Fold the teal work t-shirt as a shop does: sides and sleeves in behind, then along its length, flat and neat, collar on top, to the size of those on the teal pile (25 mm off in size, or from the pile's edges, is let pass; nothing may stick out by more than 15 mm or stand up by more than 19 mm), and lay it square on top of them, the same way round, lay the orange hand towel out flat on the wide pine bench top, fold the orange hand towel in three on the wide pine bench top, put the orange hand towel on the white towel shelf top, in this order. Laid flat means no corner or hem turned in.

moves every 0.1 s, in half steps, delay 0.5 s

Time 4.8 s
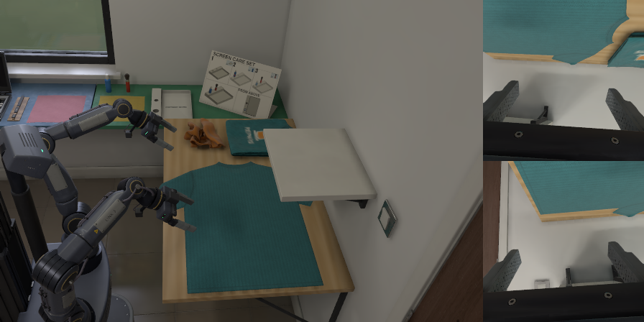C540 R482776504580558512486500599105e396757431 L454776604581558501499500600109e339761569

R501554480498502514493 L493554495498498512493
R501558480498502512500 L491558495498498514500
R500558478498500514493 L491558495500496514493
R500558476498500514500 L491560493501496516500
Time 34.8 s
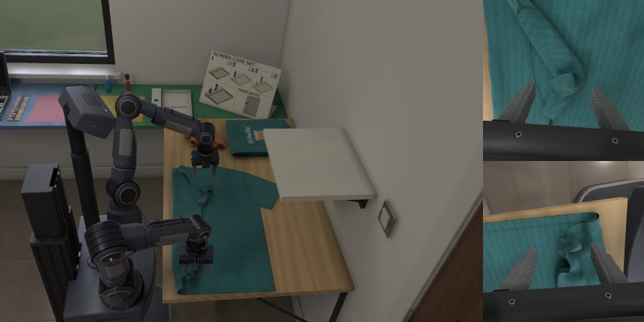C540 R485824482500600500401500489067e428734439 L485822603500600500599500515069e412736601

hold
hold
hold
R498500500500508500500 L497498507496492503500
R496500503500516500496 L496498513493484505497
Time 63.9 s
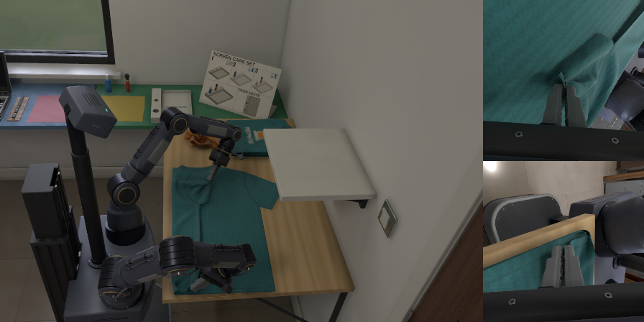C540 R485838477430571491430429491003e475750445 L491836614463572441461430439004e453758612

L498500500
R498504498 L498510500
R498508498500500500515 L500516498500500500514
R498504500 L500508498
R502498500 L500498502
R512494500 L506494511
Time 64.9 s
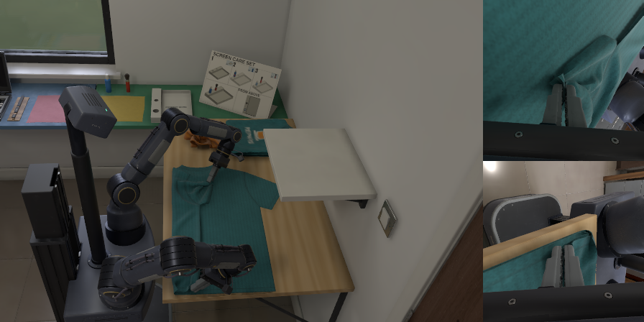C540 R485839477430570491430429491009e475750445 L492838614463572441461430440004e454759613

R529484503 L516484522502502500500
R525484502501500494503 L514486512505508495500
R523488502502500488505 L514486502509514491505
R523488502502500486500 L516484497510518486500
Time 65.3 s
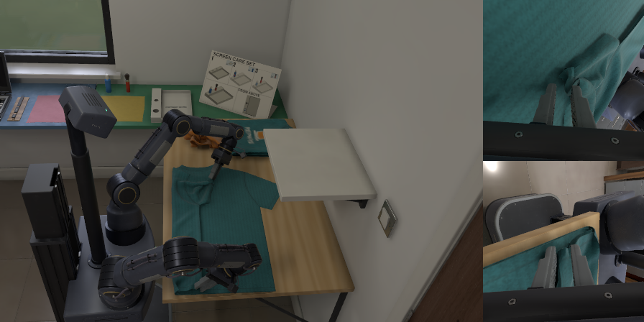C540 R491837478430570491430429491018e478752447 L495836619463572441461430440018e457762614

R527486502501500484507 L520484499512522484508
R529486503503500481500 L524484500512524484500
R531486505503500481504 L526482500514524484503
R533484505503500481500 L526480500515524481500
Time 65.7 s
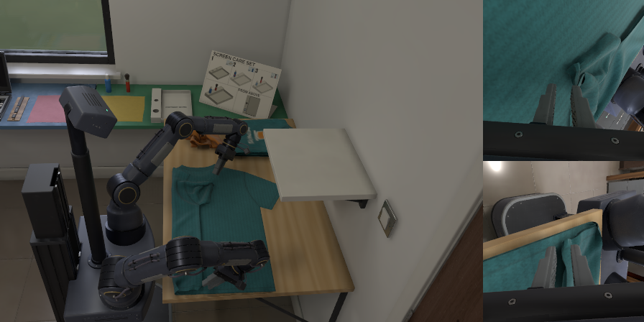C540 R497835478432573491428431491018e479753447 L498834623463574444457433439018e458764615

R533482505503500479503 L526478500515526479503
R535482504503500479500 L528478499515528479500
R535482504503500479503 L528480499515526481503
R533482503503500479500 L528480499515526481500
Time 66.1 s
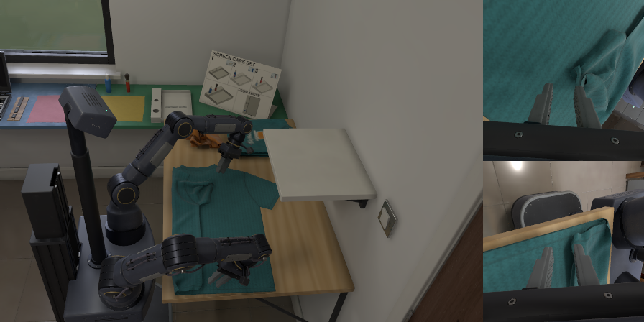C540 R504831480443582493419442490029e476750447 L504830623464584459438446443029e459760610

R531484503503500479503 L526480500514526484503
R529486503503500481500 L524482500512522484500
R529486503501500484500 L522484500512520484500
R523486502502500486500 L518484499510518486500
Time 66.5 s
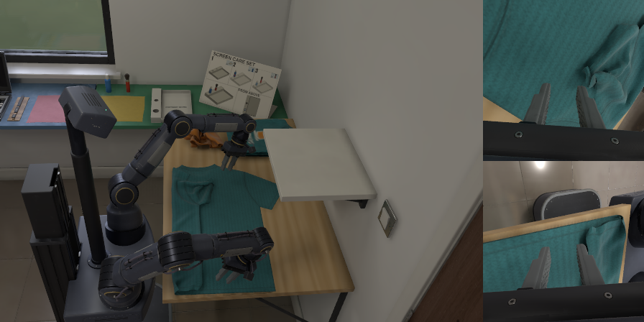C540 R512828481456590494411456488035e473748448 L510826623470592476421462452035e457756605

R519488503502500489500 L516486497509514491500
R508494501501500494500 L508492499505508495500
L502498500502502498503
hold
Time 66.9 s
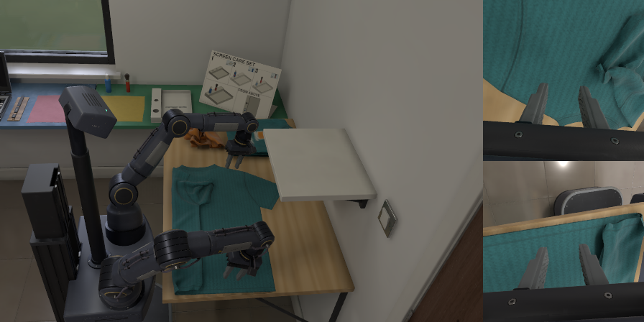C540 R519825482469595496406469488038e471746447 L516822623479597489409477465038e455752602

R498498500
hold
L498498498500500500503
hold
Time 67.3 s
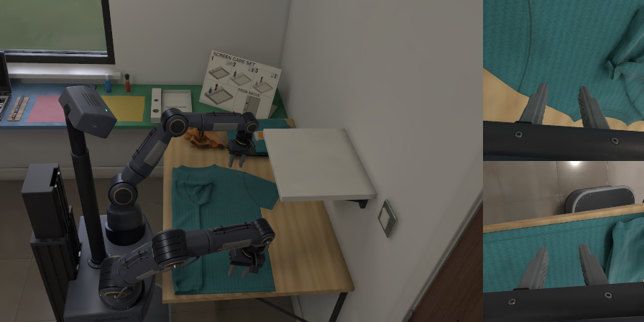C540 R522823482474597497404474487038e470746447 L519820623483598495406482470038e455751601

hold
L472500492499502496496
L447502484501504494493
L434502480503506491500
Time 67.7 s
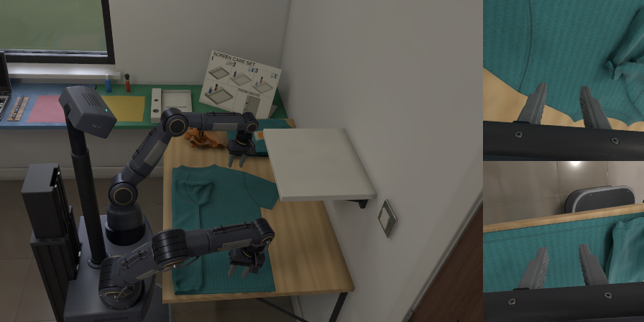C540 R522823482474597497404474488038e470746447 L519820623483598495406483470041e455751601

L432506479502506489495
L427510477502508489500
L427512477502508489495
L432514479502508489500
L436516482502508488496
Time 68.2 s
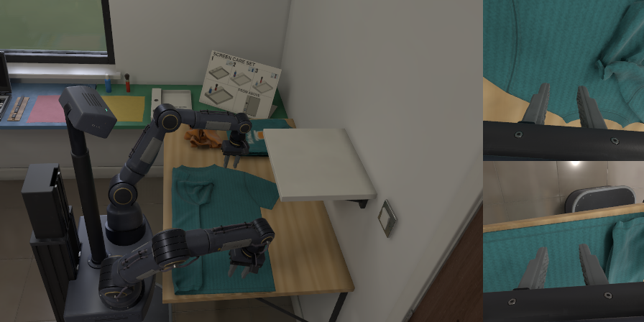C540 R521823482474597497404474488038e470746447 L510821620487599496405487473034e444744600

L445520485502510488500
L453522487502510488496
L466524491502508489500
L475524494503506491500
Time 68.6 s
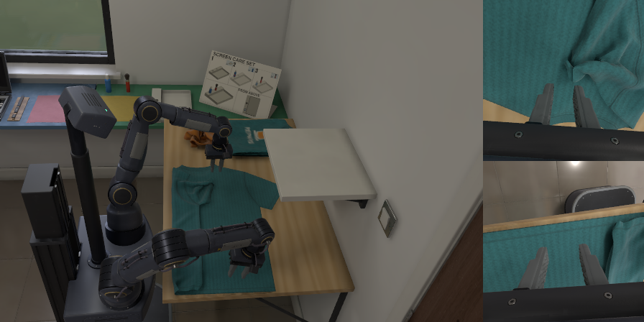C540 R521823482474597497404474488038e470746447 L494824615496600498402495478024e426737599

L483526495
L487530496500500498500
L489532498
L492532499
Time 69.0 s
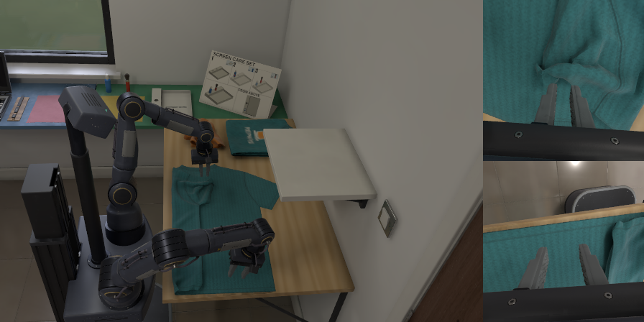C540 R521823482474597497404474488038e470746447 L484829613505600500401505485016e413734598

L494530499
L496526499500500498506
L500514500501500496500
L504502499501500494514
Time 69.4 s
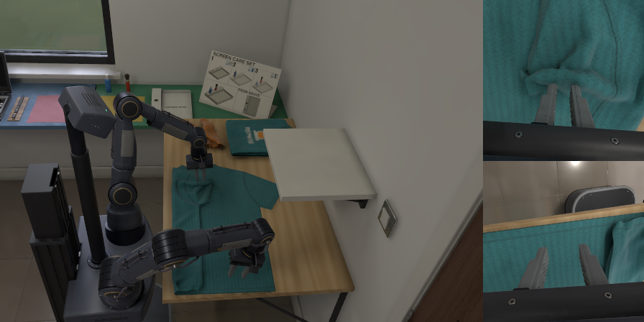C540 R522823482474597497404474488038e470746447 L482836612507600500401507486016e413734598

L506498501502500498500
L506500501501500504509
L508500501
L508500499499500504508
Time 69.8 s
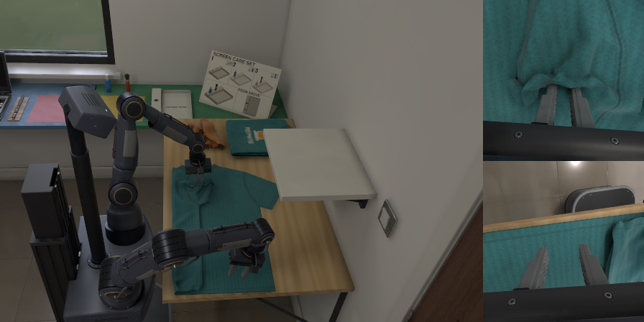C540 R522823482474597497404474488038e470746447 L481841612508600500401508486016e415735598

L508500501
L506500501498500502508
L508498501500500502500
L508500501500500502509
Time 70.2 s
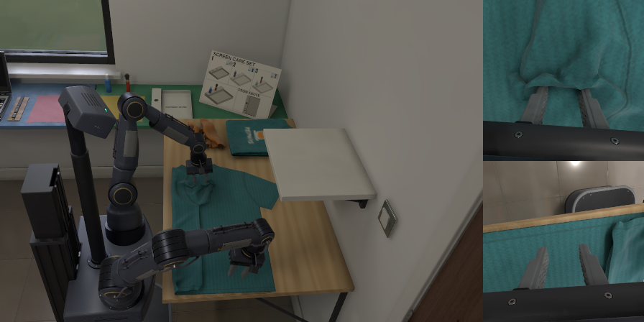C540 R522823482474597497404474488038e470746447 L483841612508600501401508486038e417735599

L508500501
L506500501500500502508
L508500501
L508500501
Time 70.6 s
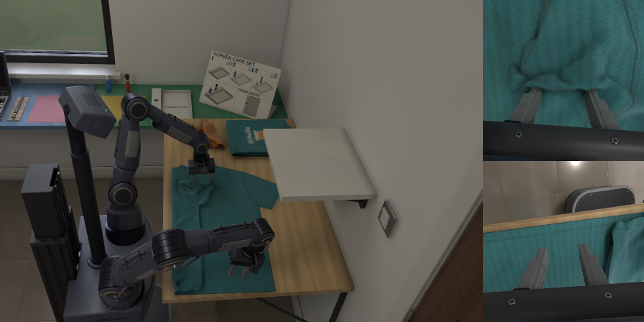C540 R522823482474597497404474488038e470746447 L485841612506600500401506486053e420736599

hold
hold
hold
L498492500
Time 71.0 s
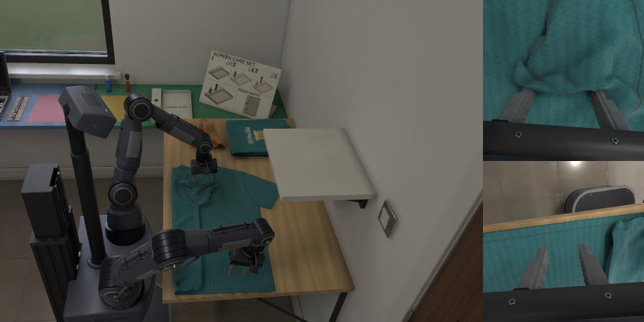C540 R522823482474597497404474488038e470746447 L487841613504600501401504486070e423736599

L498484502
L500478502500500500500
L500476502
L502474500498500502500
L504472499
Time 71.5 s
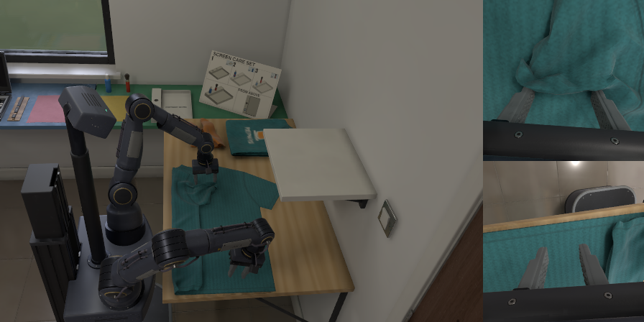C540 R522823482474597497404474488038e470746447 L487841613504600501401504486070e423736599

L512470498499502506500
L524468496500502510500
L540468496498500512500
L552468494498498512500
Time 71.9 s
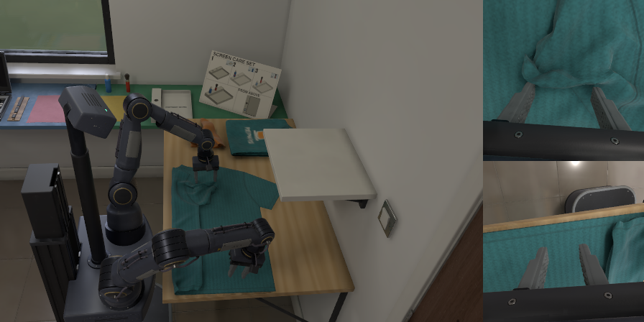C540 R521823482474597497404474488038e470746447 L488836613503600500401503486070e421736599

L560470492498500512500
L561472490500500510500e567524503
L561474490499500508500
L554478493499500508500
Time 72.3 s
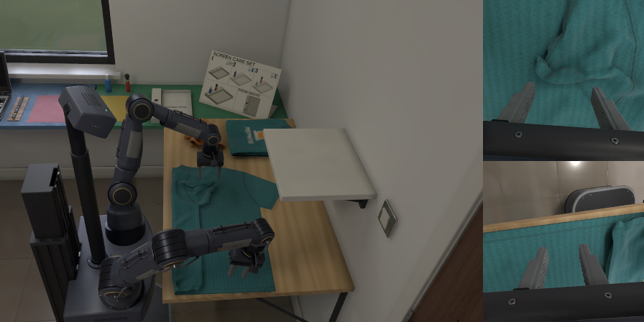C540 R522823482474597497404474488038e470746447 L493829613497600499401497487070e426737599

L532488495
hold
hold
hold
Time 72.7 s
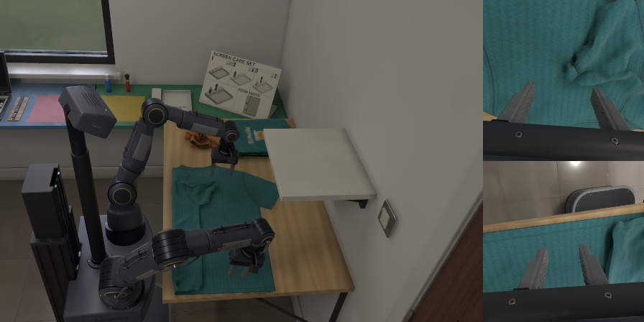C540 R522823482474597497404474487038e470746447 L507823611488599498402488487070e440741599

B501500500
B510502500
B523505500
B532506500
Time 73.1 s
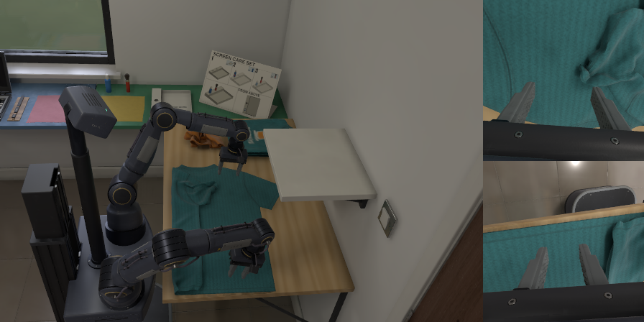C540 R521823482474597497404474487038e470746447 L511822610486599498402486487070e445743598

B530505501
B517503501
hold
hold
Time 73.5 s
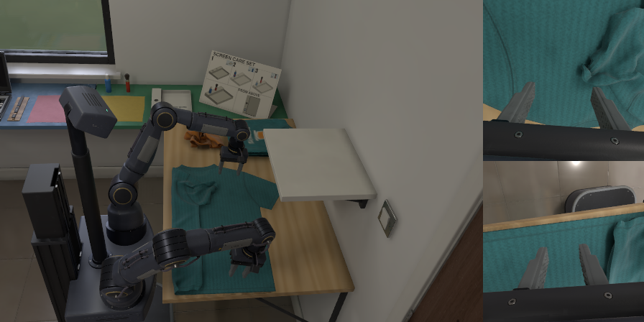C540 R525823483474597497404474487038e475746449 L515821612487599498402487487070e449743600

hold
hold
hold
hold
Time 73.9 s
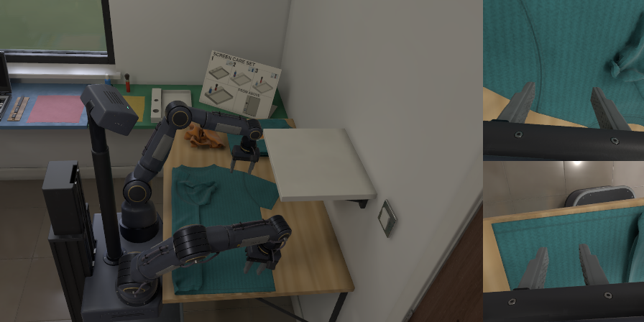C540 R534823487474596497404474487038e482745452 L523822615486599498402486487070e456743603

R506502499500500498500 L514502500500500498497
R514508500501500494500 L533508501501500496500
R518512501501500492500 L543512501501500494500
R518512499501500492500 L547512503501500494500
